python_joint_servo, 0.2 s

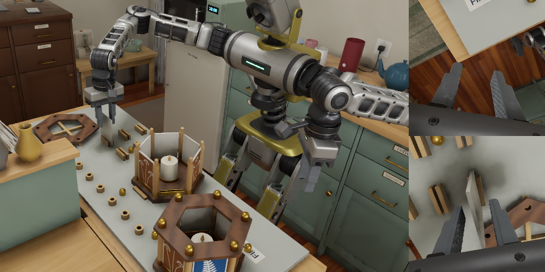R joints 104 48 -111 91 -81 80 -50, 488 -265 98, 0 0 -100, 100 0 0, 32. L joints 143 77 -125 106 -75 103 -13, 366 396 231, 0 0 -100, -65 -76 0, 38. Torso joints 415. Base. Camera 1009 726 735, -60 -61 -52, -75 66 8
right.servo_j([1.817, 0.844, -1.932, 1.583, -1.407, 1.394, -0.874])
right.gripper.move(0.032)
left.servo_j([2.491, 1.344, -2.176, 1.852, -1.304, 1.802, -0.225])
left.gripper.move(0.038)
torso.move(0.415)
base.move(0.000, 0.000, 0.000)

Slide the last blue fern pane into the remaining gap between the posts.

right.servo_j([1.819, 0.844, -1.931, 1.583, -1.406, 1.396, -0.866])
right.gripper.move(0.000)
